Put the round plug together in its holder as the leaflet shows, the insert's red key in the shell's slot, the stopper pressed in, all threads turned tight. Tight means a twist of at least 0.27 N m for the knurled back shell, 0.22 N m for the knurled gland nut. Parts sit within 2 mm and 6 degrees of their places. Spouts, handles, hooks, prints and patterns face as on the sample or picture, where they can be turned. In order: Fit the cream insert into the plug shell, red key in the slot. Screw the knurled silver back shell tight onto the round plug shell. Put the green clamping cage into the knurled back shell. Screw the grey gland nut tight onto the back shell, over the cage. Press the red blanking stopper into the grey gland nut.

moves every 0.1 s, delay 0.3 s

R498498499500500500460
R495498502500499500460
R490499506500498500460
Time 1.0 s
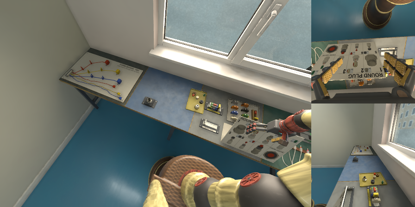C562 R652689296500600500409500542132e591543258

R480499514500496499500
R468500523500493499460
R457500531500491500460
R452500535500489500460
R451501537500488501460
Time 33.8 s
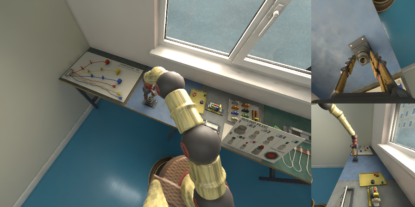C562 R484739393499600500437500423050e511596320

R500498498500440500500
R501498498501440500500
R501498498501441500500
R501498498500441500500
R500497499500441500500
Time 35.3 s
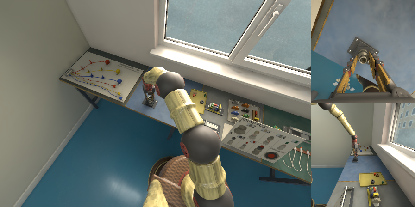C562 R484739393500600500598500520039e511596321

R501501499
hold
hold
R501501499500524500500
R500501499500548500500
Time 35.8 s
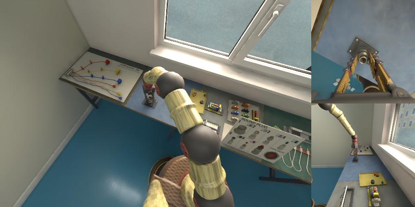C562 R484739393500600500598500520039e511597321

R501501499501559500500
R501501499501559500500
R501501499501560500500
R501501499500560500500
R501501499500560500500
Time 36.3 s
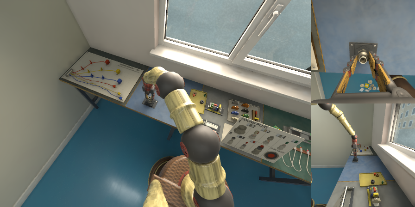C562 R484739393500600500586500448039e511597321

R502501498500560500500
R502501498501560500500
R502501498501560500500
R501501498500561500500
R501501498500561500500
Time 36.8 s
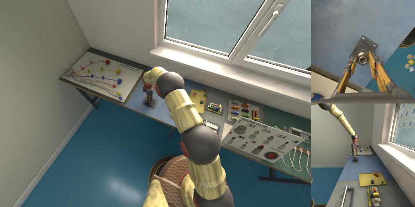C562 R484739393500600500496500400039e511597321

R501501498501560500500
R501501498501560500500
R501501497501560500500
R501501497500560500500
R501500497500560500500
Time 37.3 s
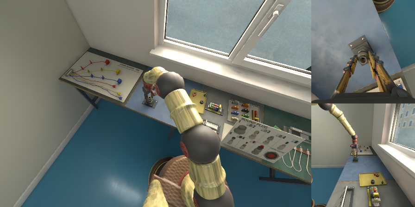C562 R484739393500600500410500456039e511597321

R501500497500560500500
R501500498500560500500
R501500498500560500500
R501500498500560500500
R500500498500560500500
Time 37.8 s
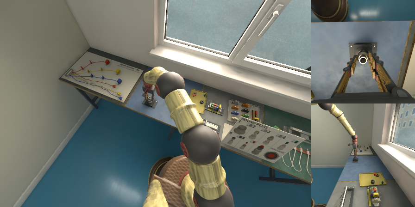C562 R484739393500600500418499557039e511597321

R500500498500561500500
R500500498500561500500
R500500498500560500500
R500500498500560500500
R500500499500560500500
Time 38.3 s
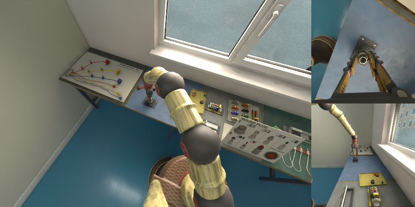C562 R484739393500600500511500599039e511597321

R500500499500556500510
R500499499501536500507
R500499499501515500511
R500498499
hold
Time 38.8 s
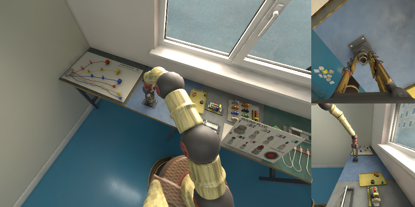C562 R484739393500600500587500550039e511597321

hold
R501498497500496500500
R501498498500478500500
R501498499500458500500
R500498499500447500500
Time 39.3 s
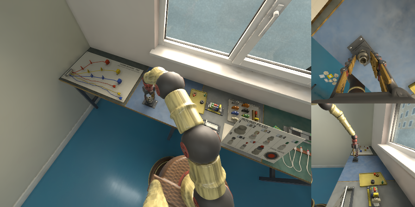C562 R484739393500600501587500549050e511596320

R500498499500445500500
R501498498500445500500
R501497498500445500500
R501498498500445500500
R500498499500445500500
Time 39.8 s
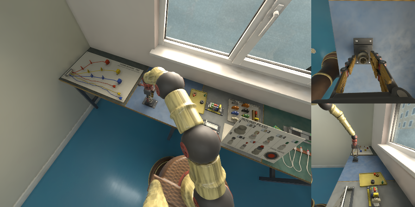C562 R484739393500600501518499598050e511596320

R501498499500444500500
R501498499500444500500
R501498498500445500500
R500498498500445500500
R500498499500445500500
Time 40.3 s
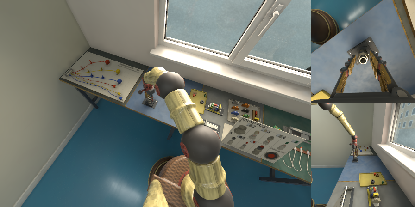C562 R484739393500600501427499568050e511596320

R500498499500445500500
R501498499500445500500
R501498499500445500500
R501498498500445500500
R500498498500445500500
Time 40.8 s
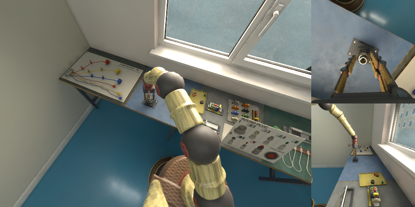C562 R484739393500600500403500476050e511597321

R500498498500445500500
R500498499500444500484
R501498499500444500500
R501498499501448500479
R501498499501467500500
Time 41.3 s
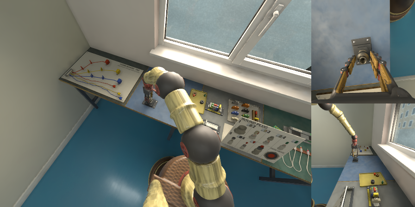C562 R484740393500600500468500405050e511597321

hold
R500497498
hold
Re497504508
hold
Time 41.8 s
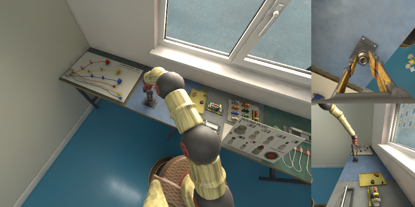C562 R484740393500600501516501401039e511596320

hold
hold
R501499498
R501501498
hold
hold
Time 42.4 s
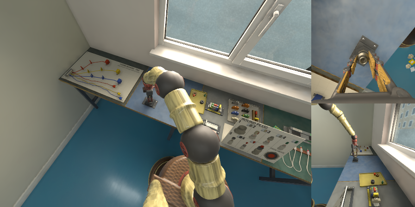C562 R484740393500600501516501401038e511596321

R501501498500522500500
R501501498500545500500
R501501498500556500500
R501501498500557500500
R500501498500558500500
